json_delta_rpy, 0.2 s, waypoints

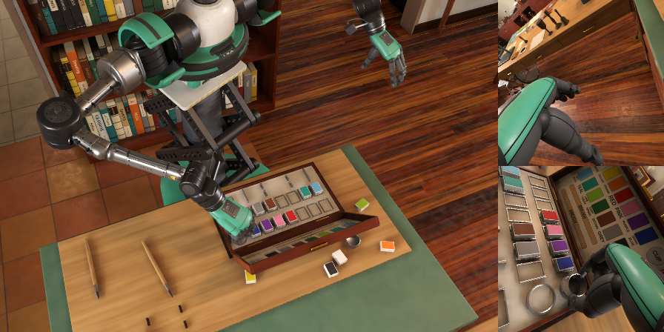R 485 -322 54, 0 -1 -100, 93 37 -1, 18, tips 15 23 124, 15 68 125, 6 45 62, -10 43 56, -22 42 51. L 449 342 148, 1 0 -100, -100 -1 -1, 96, tips 15 12 123, 21 -106 124, 4 -106 125, -13 -107 122, -28 -104 102. Base. Camera 903 -722 1075, -42 44 -79, 72 69 0

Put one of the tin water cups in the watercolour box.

{"right": {"position": {"x": 2.6, "y": -1.5, "z": -5.3}, "rotation": {"roll": 1.1, "pitch": 1.8, "yaw": 0.0}, "grip": 0.03, "thumb": {"thumb_x": 1.3, "thumb_y": 14.9, "thumb_z": -3.1}, "index": {"index_x": 2.0, "index_y": -14.4, "index_z": -3.8}, "middle": {"middle_x": 0.0, "middle_y": 0.0, "middle_z": -0.1}, "ring": {"ring_x": -0.1, "ring_y": 0.4, "ring_z": -0.2}, "little": {"little_x": 0.6, "little_y": -1.0, "little_z": 0.6}}, "left": {"position": {"x": -0.1, "y": 0.1, "z": 0.0}, "rotation": {"roll": -0.3, "pitch": 0.5, "yaw": -0.3}}}
